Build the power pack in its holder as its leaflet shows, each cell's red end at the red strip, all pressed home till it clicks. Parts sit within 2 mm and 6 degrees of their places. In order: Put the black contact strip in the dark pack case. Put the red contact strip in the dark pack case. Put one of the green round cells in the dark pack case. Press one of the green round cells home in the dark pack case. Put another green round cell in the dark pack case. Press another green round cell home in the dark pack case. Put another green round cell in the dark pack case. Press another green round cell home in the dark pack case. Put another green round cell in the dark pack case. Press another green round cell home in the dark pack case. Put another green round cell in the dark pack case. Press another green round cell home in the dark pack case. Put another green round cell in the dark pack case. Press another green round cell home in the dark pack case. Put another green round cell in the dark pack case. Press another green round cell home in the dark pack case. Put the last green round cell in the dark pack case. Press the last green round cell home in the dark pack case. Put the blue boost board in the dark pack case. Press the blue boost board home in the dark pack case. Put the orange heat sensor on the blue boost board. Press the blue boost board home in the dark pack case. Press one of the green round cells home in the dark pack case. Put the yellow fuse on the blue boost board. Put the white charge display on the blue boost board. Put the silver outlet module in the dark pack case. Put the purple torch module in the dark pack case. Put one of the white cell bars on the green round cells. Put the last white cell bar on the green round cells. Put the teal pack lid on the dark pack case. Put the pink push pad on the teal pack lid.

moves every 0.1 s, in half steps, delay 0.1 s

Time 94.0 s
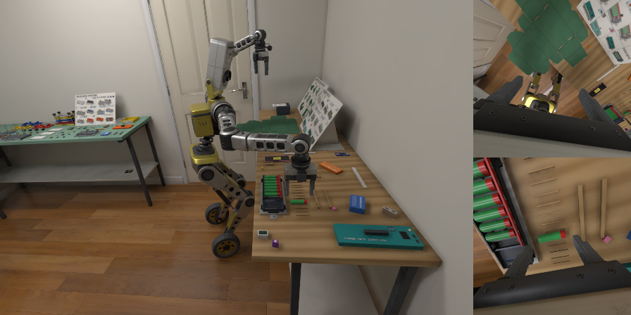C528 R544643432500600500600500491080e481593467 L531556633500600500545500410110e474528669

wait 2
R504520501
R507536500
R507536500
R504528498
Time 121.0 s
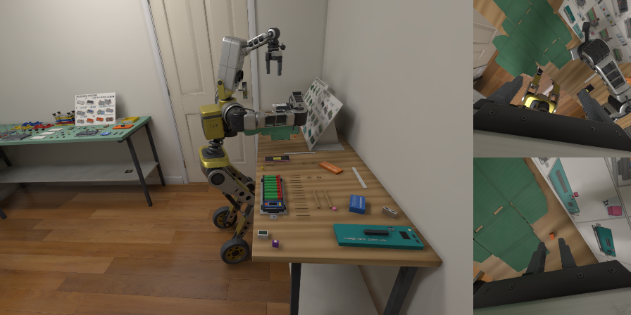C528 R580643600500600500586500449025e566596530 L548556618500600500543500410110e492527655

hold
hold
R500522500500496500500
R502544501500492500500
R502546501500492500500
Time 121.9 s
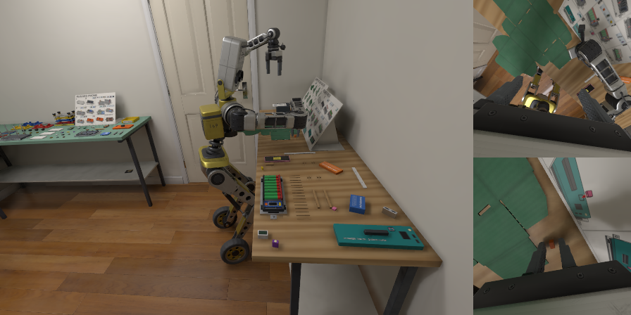C528 R580653600500600500588500453025e565601530 L548556618500600500543500410110e492527655

hold
R500500500500500500474
hold
hold
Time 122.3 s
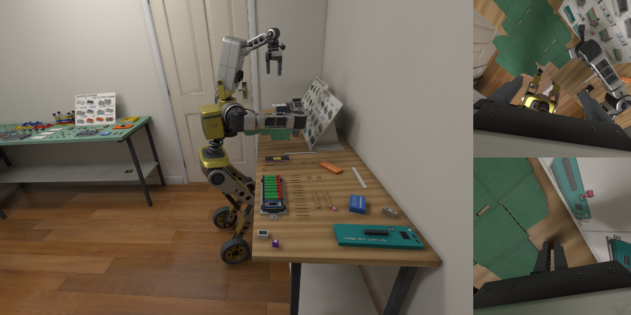C528 R580653600500600500588500453008e565601530 L548556618500600500543500410110e492527655

hold
hold
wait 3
R500478500
R500452497
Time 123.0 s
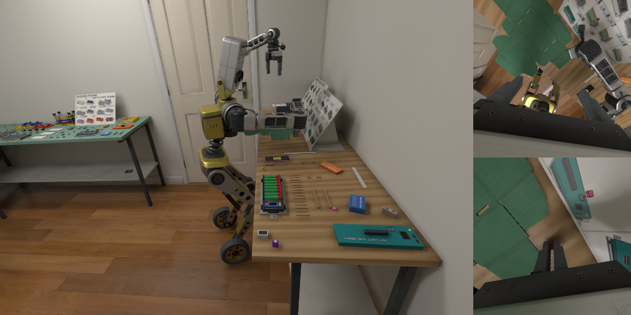C528 R580653600500600500588500453008e565601530 L548556618500600500543500410110e492527655

R499426477
R499416453
R498434420500502500500
R496464394
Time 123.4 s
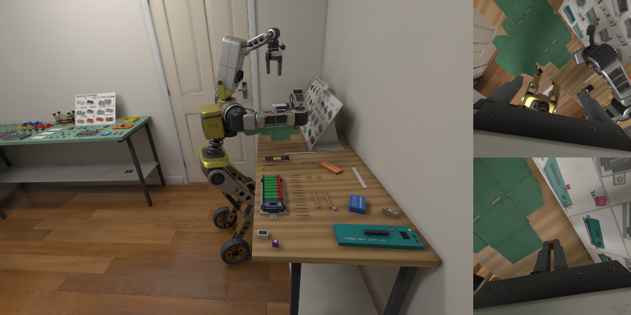C528 R580637593501600500588500453008e566594525 L548556618500600500543500410110e492527655

R495488382499502502500
R495496379499502502500
R493500378499502502500
R493500378499504502500
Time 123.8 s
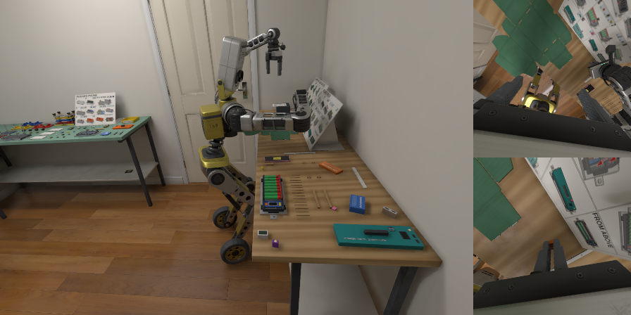C528 R579634568501600500587499451008e562593502 L548556618500600500543500410110e492528655

R496500377
R496500377499504502500
R495500379
R495498379500502500500
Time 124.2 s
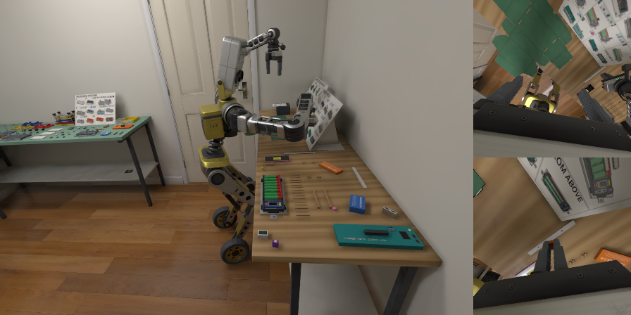C528 R578634541500600500586500449008e549594480 L548556618500600500543500410110e492528655

R495498379500502500500
R495498379499504502500
R496500380
R496498380498502499500
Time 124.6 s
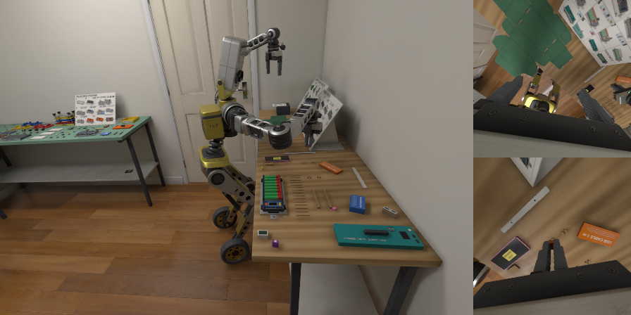C528 R577634515500600501585501447008e532594464 L548556618500600500543500410110e492528655

R495498382498502499500
R496498387
R497500410500502500500
R498500437
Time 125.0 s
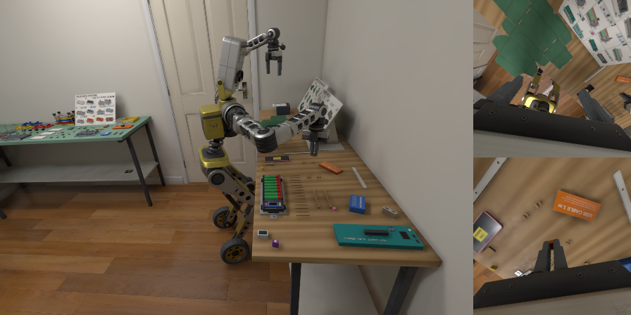C528 R576634490500600500584500446008e516593457 L548556618500600500543500410110e492528655

R497498469
hold
R500500500
hold
B500500501
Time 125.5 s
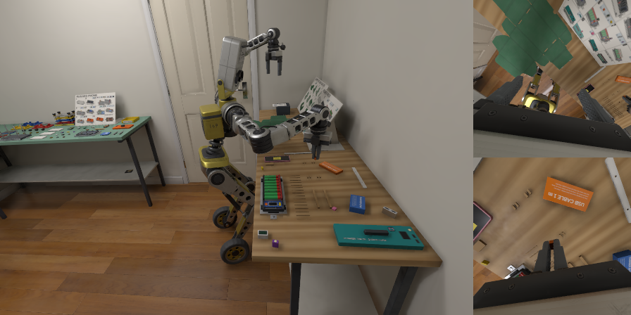C528 R576633484500600500584500446008e511593455 L548556618500600500543500410110e492527655

B500500511
B500500528
R500500503 B500500544
R502500504 B500500550
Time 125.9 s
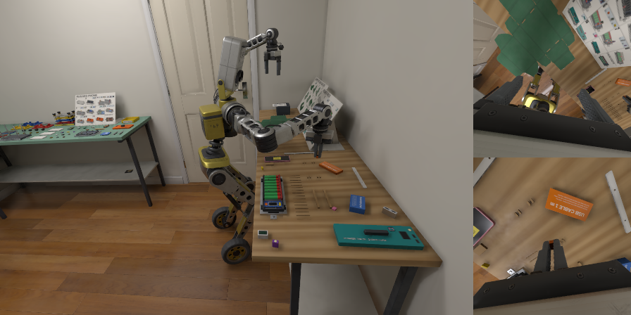C528 R581634491500600500587500451008e516593457 L546556622500600500548500412110e489527656

L499500502 B500500544
B500500527
R500500497 B497500509
R498500496 B488500500
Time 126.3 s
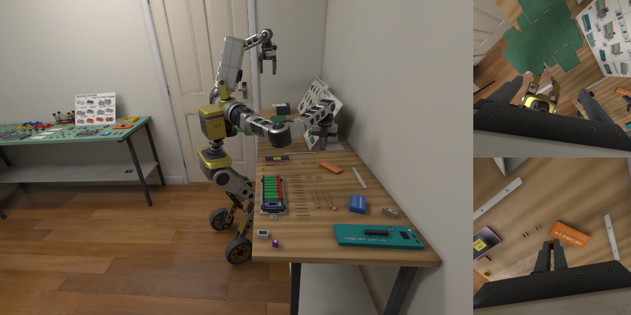C528 R590634504500600500592500461008e531593464 L540556631500600500557500418110e479527659

L500500497 B474500498
B460500499
B448500499
B442500499
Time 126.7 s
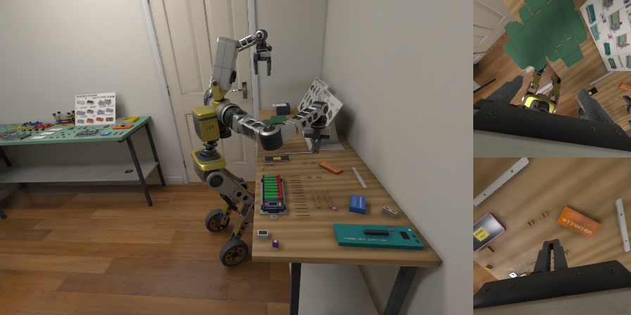C528 R578634498500600500592500460008e521593460 L529556626500600500557500418110e471528655

B439500499
B441500500
B447500500
B456500500
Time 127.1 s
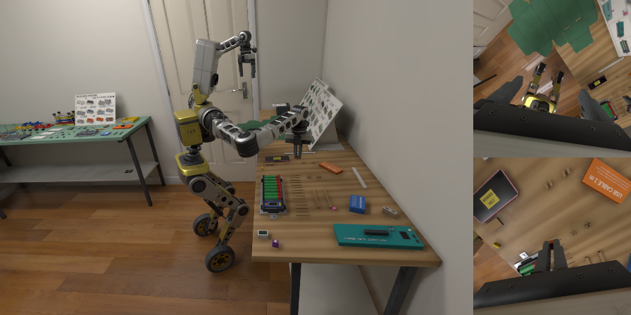C528 R553633488500600500592500460008e497593450 L505556616500600500557500418110e447528645

B468500500
B482500500
B495500496
R504502501499500502500 B501500484
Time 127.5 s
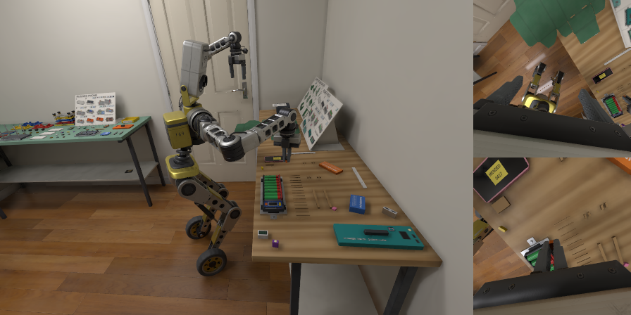C528 R542633483501600500592500460008e483593444 L494556611500600500557500418110e433527639

B501500468
R498500496 L500498497 B500500452
B499500441
L501500498 B499500435
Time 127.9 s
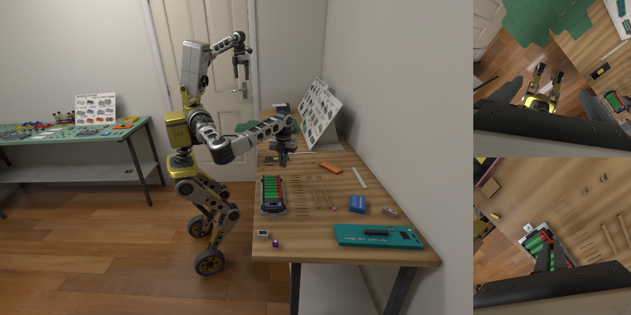C528 R534633470500600500587500450008e474593439 L500556603500600500547500412110e440528637

R500500500 B500500436
B500500442
B500500454
B500500470
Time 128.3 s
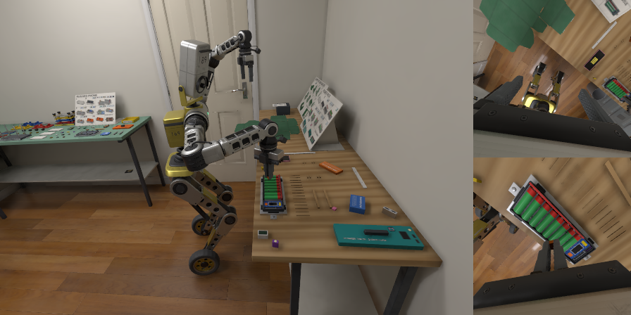C528 R516634451500600500576500435008e450593431 L507556587500600500531500405110e455528632

R502500501 B500500487
R503500502 L500500503
hold
hold
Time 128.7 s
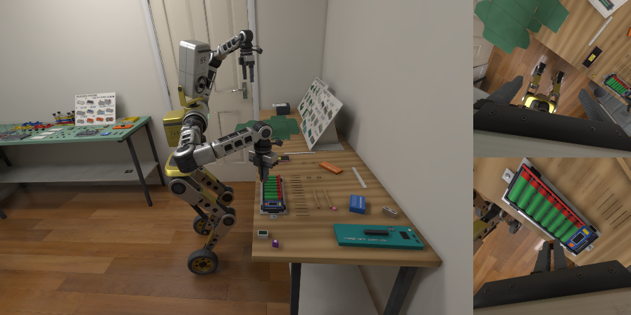C528 R512634447500600500574500432008e443593430 L508556584500600500527500404110e459528630

R500500500
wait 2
R500506483500486500500
R498514464500468500500
R497520449500446500500
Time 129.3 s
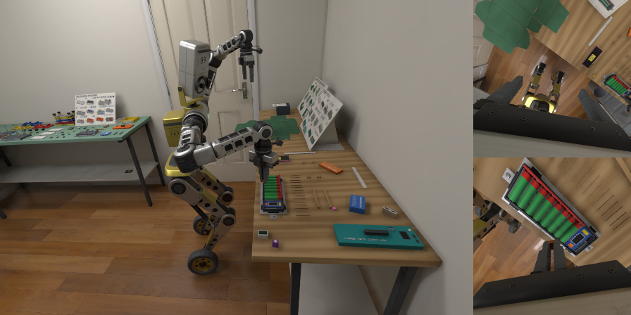C528 R512634446500600500576500435008e443593430 L508556584500600500527500404110e459528630

R497522442500430500500
R496524443500432500500
R497524452500446500500
R497522469500468500500
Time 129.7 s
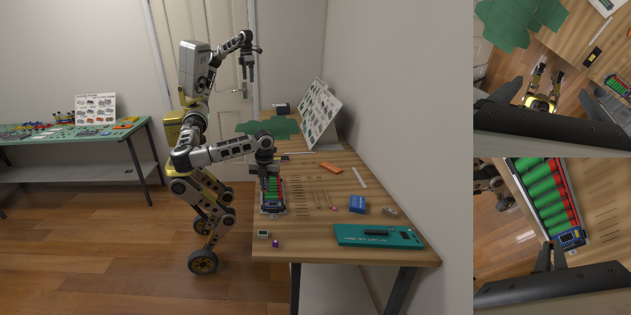C528 R511639435500600500597500475008e440592430 L508556584500600500527500404110e459528630

R499518484
R501512496
R500508500
hold
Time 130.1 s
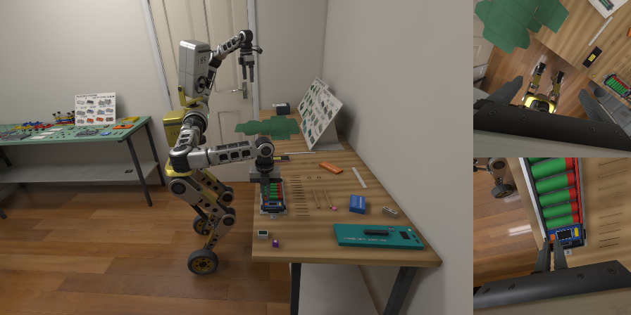C528 R511643430500600500599500489008e439592429 L508556584500600500527500404110e459528630

hold
R500500500500498500500
hold
hold
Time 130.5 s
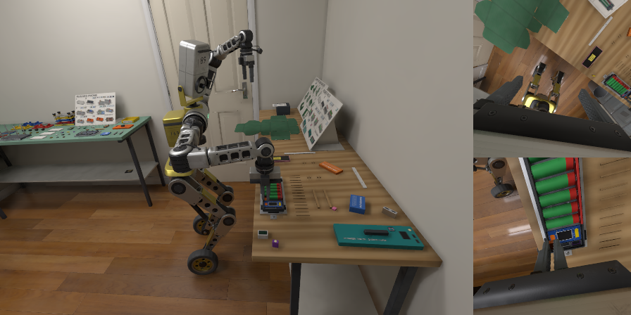C528 R511643430500600500599500490008e439592429 L508556584500600500527500404110e459528630

R502512501
R502524501
R502526501
R502522501
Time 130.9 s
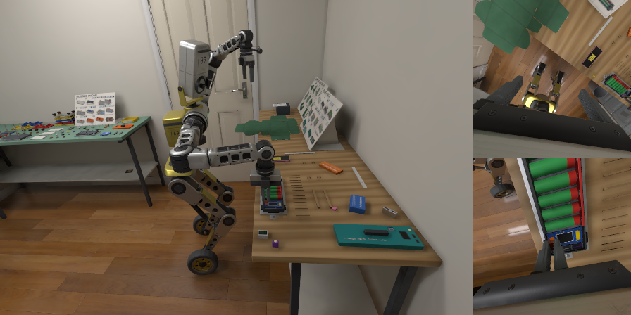C528 R511646430500600500599500489008e440592429 L508556584500600500527500404110e459528630

R500520500
R500516500
R500518500
R500524500
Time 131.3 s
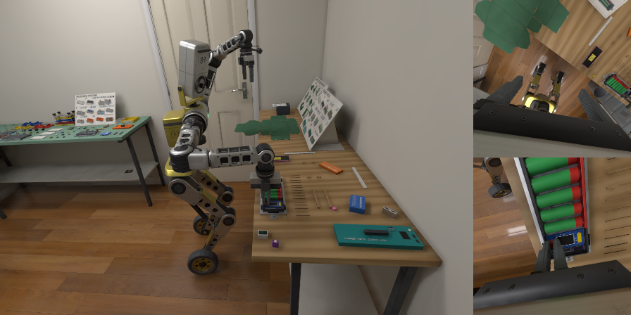C528 R511649430500600500599500489008e440592429 L507556584500600500527500404110e459527630

R500526500
hold
hold
R500514500
R499504502
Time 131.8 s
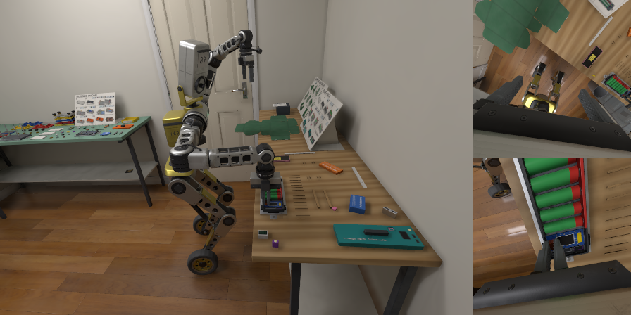C528 R511649430500600499599500489008e440593429 L507556584500600500527500404110e459527630

R499498502
R502496501
R502496501
R500498500
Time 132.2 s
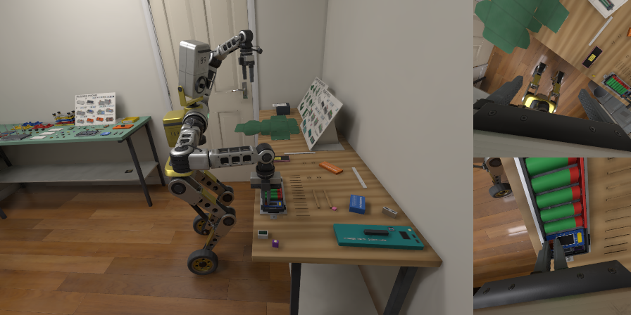C528 R511649430500600500599500489008e440593429 L508556584500600500527500404110e459528630

hold
hold
hold
R500496500
R500492500
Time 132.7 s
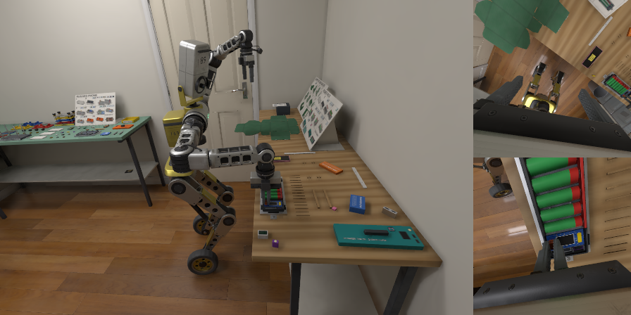C528 R511648430500600500599500490008e440592429 L508556584500600500527500404110e459528630

hold
R500498500
R500504500
R500508500
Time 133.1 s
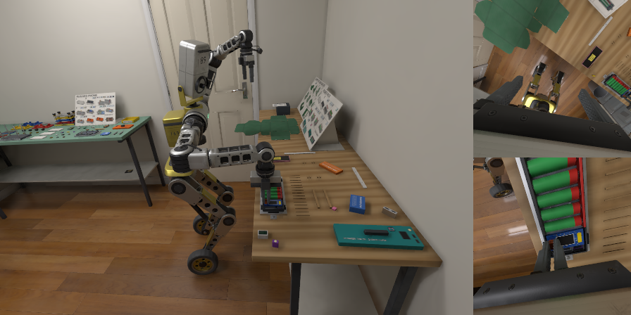C528 R511647430500600500599500490008e440592429 L508556584500600500527500404110e459528630

R500514500
R500518500
R500522500
R500528500
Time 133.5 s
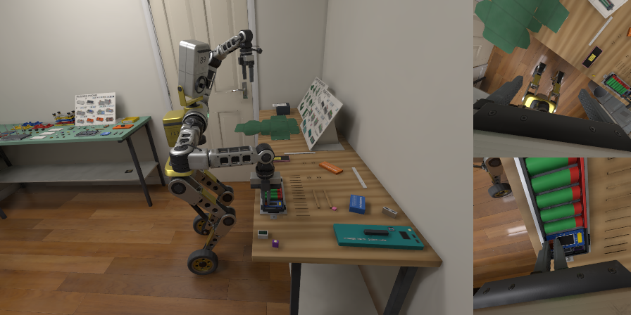C528 R511649430500600500599500489008e439592429 L507556584500600500527500404110e459527630

R500530500
hold
hold
R500516500
R500504500
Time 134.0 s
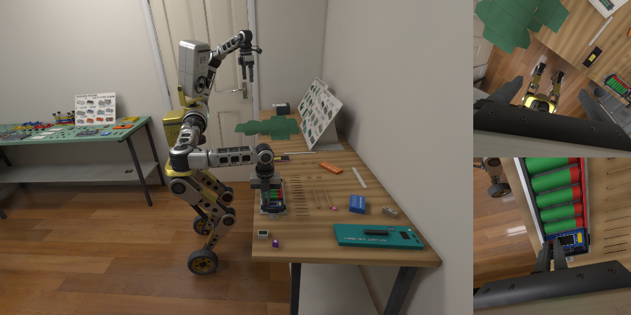C528 R511649430501600500599499489008e440592429 L507556584500600500527500404110e459527630

R500500500
R500498500
R500498500
hold
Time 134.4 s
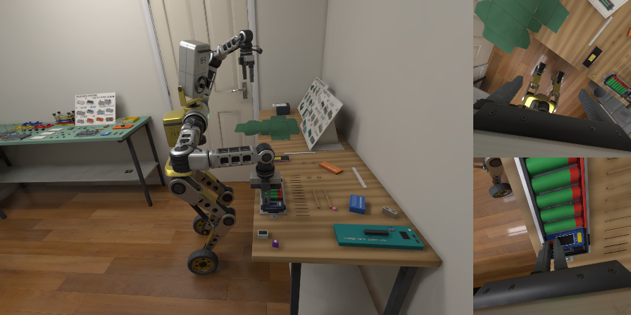C528 R511649430500600500599500489008e440593429 L508556584500600500527500404110e459528630

hold
R500496500
R500492500
R500492500
hold
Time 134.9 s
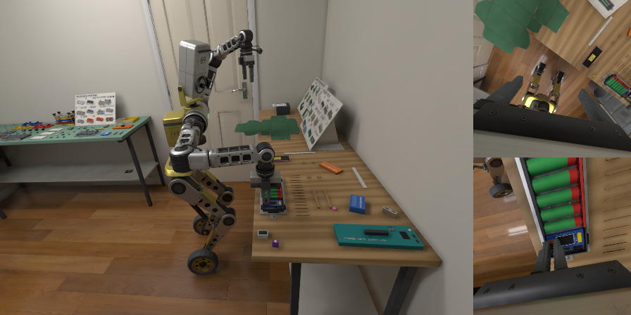C528 R512647430500600500599500490008e440592429 L508556584500600500527500404110e459528630

R500504500
R500510500
R500516500
R500518500
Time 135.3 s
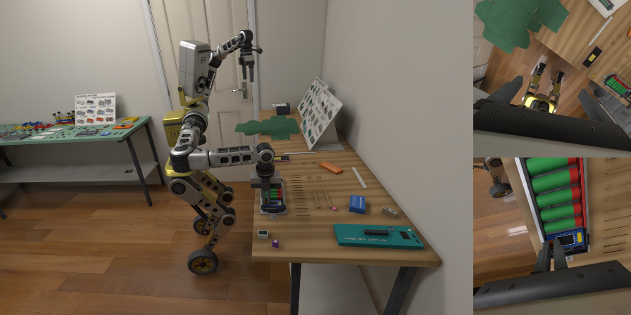C528 R511649430500600500599500489008e440592429 L508556584500600500527500404110e459528630

R500522500
R500528500
R500530500
hold
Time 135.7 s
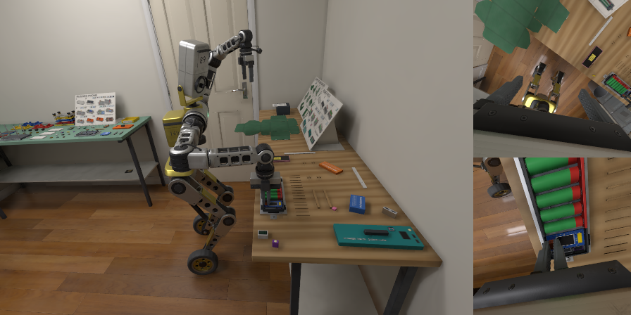C528 R511649430501600500599499489008e439592429 L507556584500600500527500404110e459527630

hold
R500516500
R500504500
R500500500
R500498500
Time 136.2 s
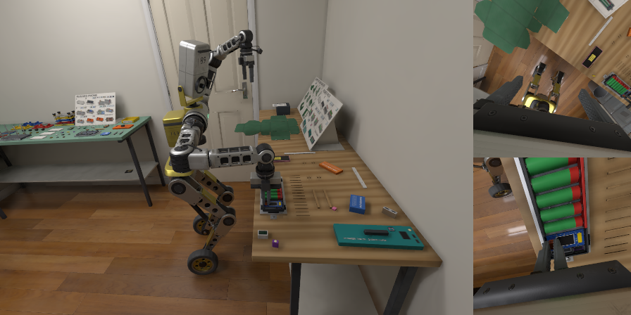C528 R512649430500600500599500489008e440592429 L508556584500600500527500404110e459528630

R500498500
hold
hold
R500496500
hold
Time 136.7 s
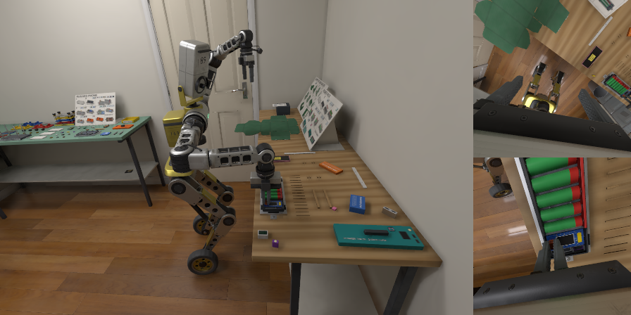C528 R511649430500600500599500489008e440592429 L508556584500600500527500404110e459528630

hold
R500498500
hold
hold
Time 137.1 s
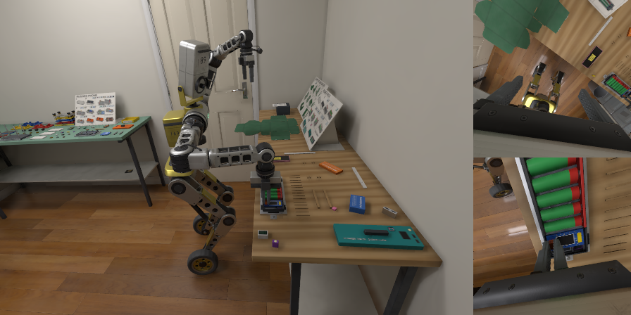C528 R511648430500600500599500490008e440592429 L508556584500600500527500404110e459528630

R500504500
R500506500
hold
R500502500500500500510
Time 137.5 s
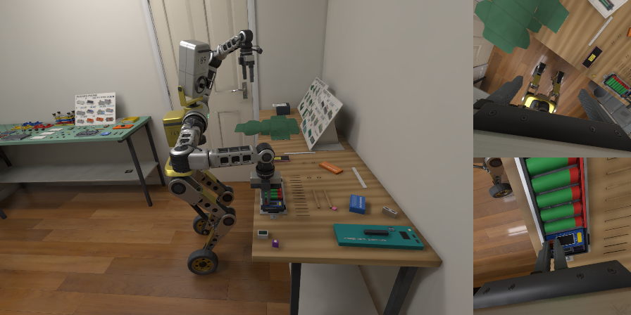C528 R511649430500600500599500489008e440592429 L508556584500600500527500404110e459528630

R500500500500500500509
hold
hold
R502498501500500500483
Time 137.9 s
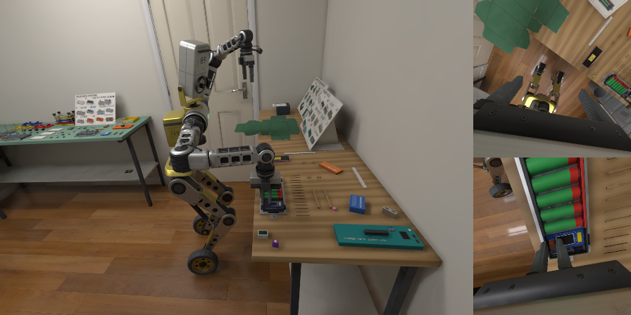C528 R511649430500600500599500489017e440592429 L508556584500600500527500404110e459528630

R510484500
R521472498
R531482497
R541498494
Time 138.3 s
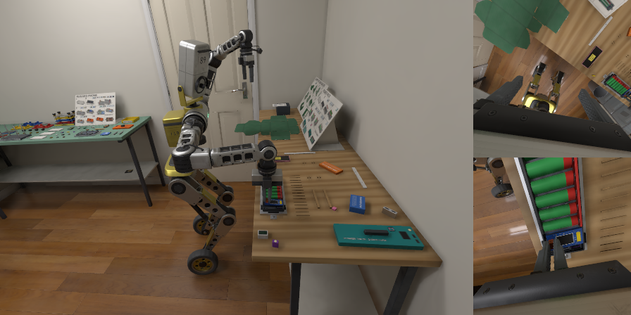C528 R513645430497600500599503489008e442593430 L507556584500600500527500404110e459528630

R542508495499502492500
R542510495
hold
R542508495497498483500
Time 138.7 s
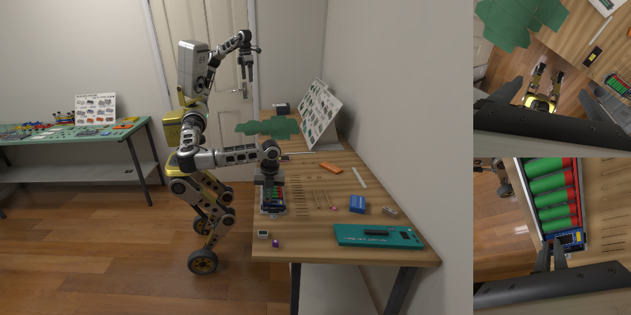C528 R513645430493600501599507488008e446594430 L506555584501600500527500404110e459527630

R542508495
R542508495
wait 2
R528504498
R517502500
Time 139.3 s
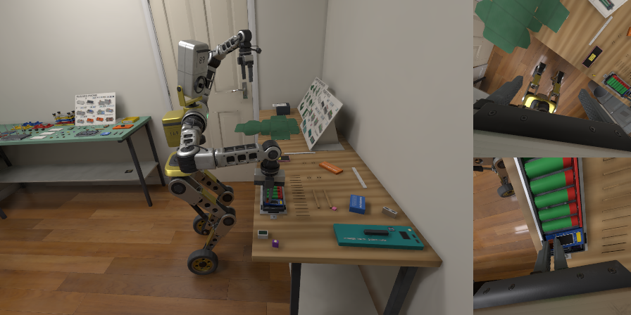C528 R513646430492600501599508489008e446594430 L506555584501600500527500404110e459528630

R504502501
R498500503
R496500502
R494500501
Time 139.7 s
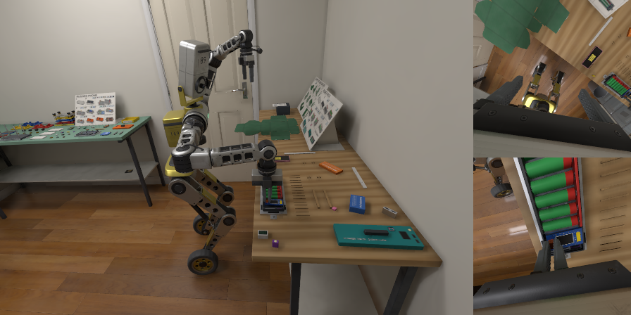C528 R513646430499600500599501489008e441592430 L508556584500600500527500404110e459528630

hold
hold
hold
hold
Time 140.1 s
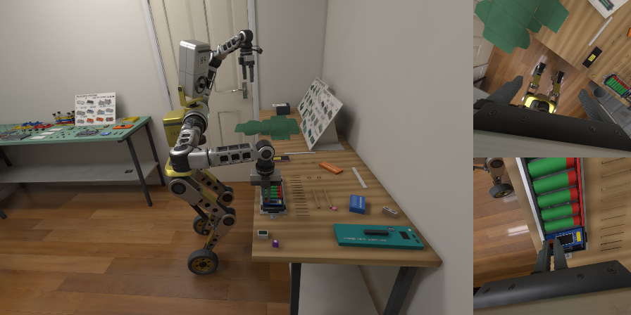C528 R512646430500600500599500489008e440592429 L508556584500600500527500404110e459528630

R498502499500502500500
R498504499
R498508499500502500500
R500508500
R500508500
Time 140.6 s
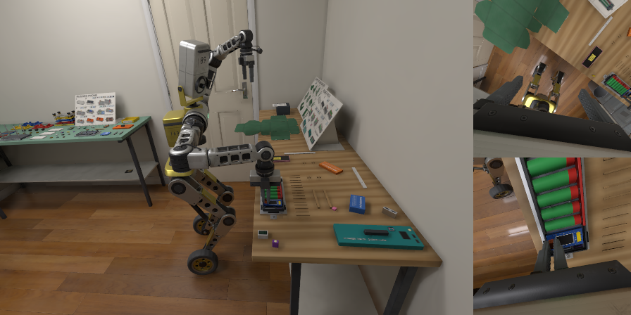C528 R511647430500600500599500488008e439592429 L508556584500600500527500404110e459528630

R499510502
hold
R500504500502500501510
R498500499502500501509
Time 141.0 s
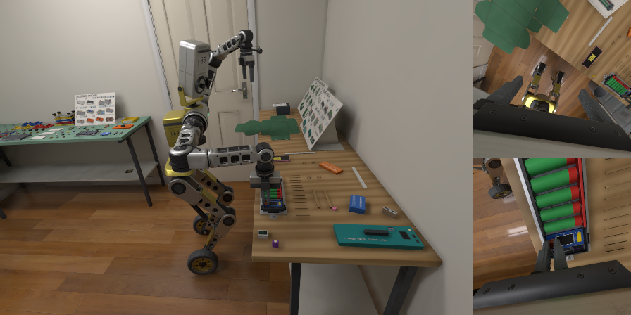C528 R511648430500600500599500488008e439592429 L508556584500600500527500404110e459528630

R500500500500500500500
hold
hold
R500492500
